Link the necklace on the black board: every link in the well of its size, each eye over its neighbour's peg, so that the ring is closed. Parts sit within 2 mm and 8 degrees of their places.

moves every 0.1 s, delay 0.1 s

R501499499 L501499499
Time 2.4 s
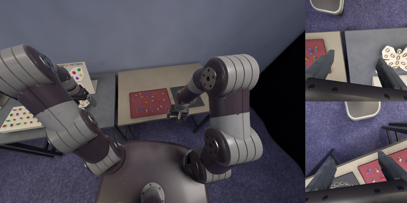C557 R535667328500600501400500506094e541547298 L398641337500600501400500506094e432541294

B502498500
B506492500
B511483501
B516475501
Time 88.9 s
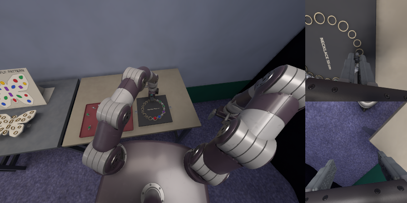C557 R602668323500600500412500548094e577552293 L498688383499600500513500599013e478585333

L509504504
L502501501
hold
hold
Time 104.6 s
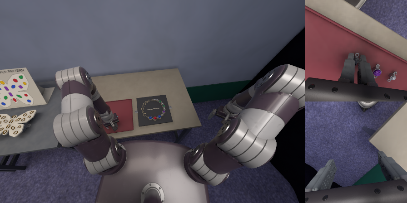C557 R602668323500600500412500548094e577552294 L427697326500600500411500455013e432571316

Re500500500 Le502502492
Re500500500 Le503502492
Re500500500 Le503502492
L500498499
L500491499
L500484500
L505482504500499500500
L513484509500497500496
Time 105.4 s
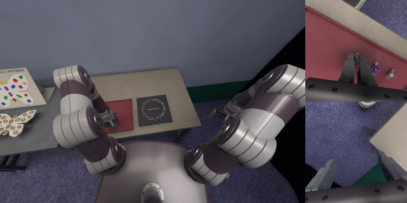C557 R602668323500600500412500548094e578552294 L428693326500600500411500455013e433567314

L523487516500493500500
L532491522500491499500
L541495525500489499500
L548498524500487499500
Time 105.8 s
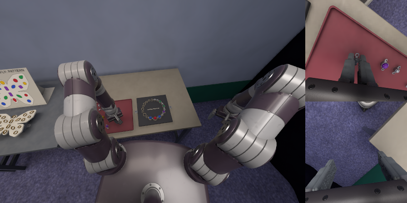C557 R602668323500600500412500548094e577552294 L437687333499600500415500447013e442563315

L551499521500487499500
L553499517500487499500
L554500512501487499500
L555501508501487499500
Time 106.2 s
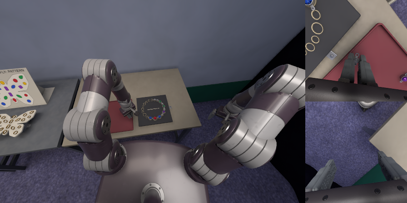C557 R602668323500600500412500548094e577552294 L459687343499600499427499432013e458564319

L551502504501488499500
L544504500500489499500
L533506499500492498500
L522507498500495498500
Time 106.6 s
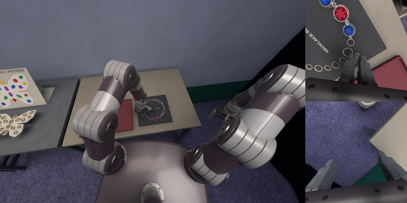C557 R602668323500600500412500548094e577552294 L480688345498600500441499420013e472567319

L511505499
hold
hold
hold
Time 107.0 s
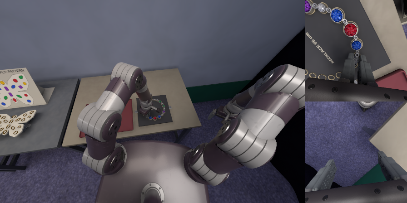C557 R602668323500600500412500548094e577552294 L487690345500600500444500417013e476569319

L499505498500498500500
L498510498500496500500
L498509499
L499506500
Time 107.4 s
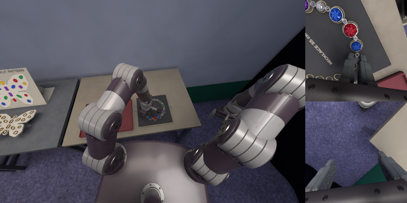C557 R602668323500600500412500548094e577552294 L487692345500600500447500415013e476571320

L499504499
L499503499
hold
L500500499500500500514
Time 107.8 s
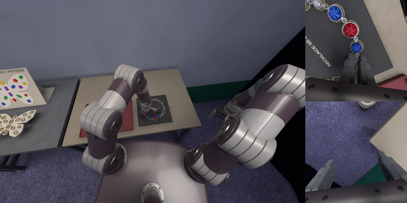C557 R602668323500600500412500548094e577552294 L486695345500600500447500415013e477573321

L500500499500500500507
L499500499
hold
hold
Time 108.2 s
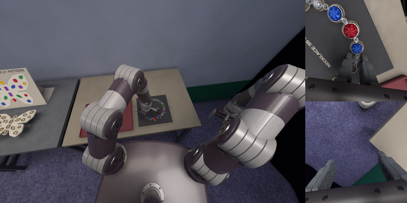C557 R602668323500600500412500548094e577552294 L487695345500600500447500415020e477573321

hold
hold
L499491500
L498484499
L492484497501501500500
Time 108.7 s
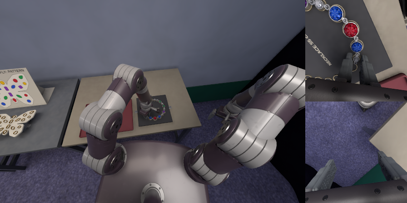C557 R602668323500600500412500548094e577552294 L486692345500600500447500415020e476572320

L484487496500503500510
L473491493500505500500
L462494490500507500500
L452496487500508500500
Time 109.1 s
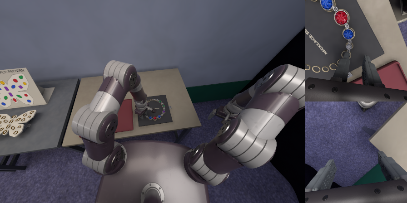C557 R602668323500600500412500548094e577552294 L478688343500600501442501418030e471566318

Re500500501 L446497485500509500500e464494494
L444499484499510501500
L444500484499510501500
L444500485500510501500
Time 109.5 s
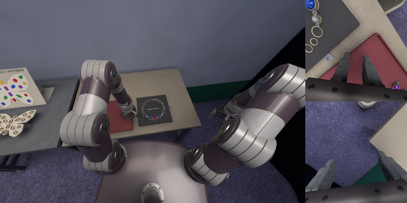C557 R602668323500600500412500548094e577552294 L455687336501600500431501427030e456563316

L443500485500511501500
L443500485500510501500
L444501485500510501500
L449504486500509501500
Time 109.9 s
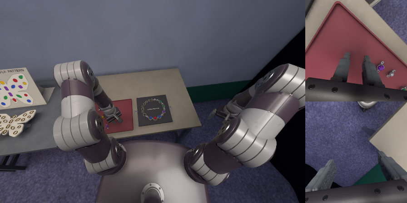C557 R602668323500600500412500548094e578552294 L430687330501600501421501439030e438562313

L457506488500508501500
L468509492500506501500
L479511494499504501500
L489507496
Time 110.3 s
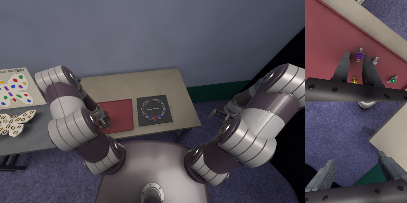C557 R602668323500600500412500548094e578552294 L414690326501600501415501448030e425565310

hold
hold
hold
hold
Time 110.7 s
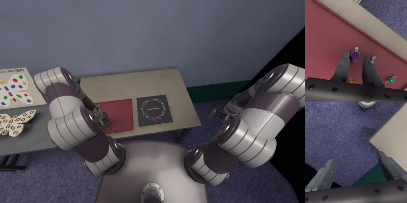C557 R602668323500600500412500548094e578552294 L412691325500600500414500448030e422567310

L501504499
L502509498
L501510498
L500508499
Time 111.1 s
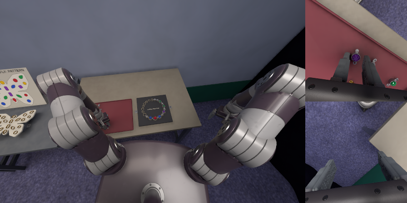C557 R602668323500600500412500548094e578552294 L413694325500600500414500448030e422569311

L500505499
L500503499
hold
hold
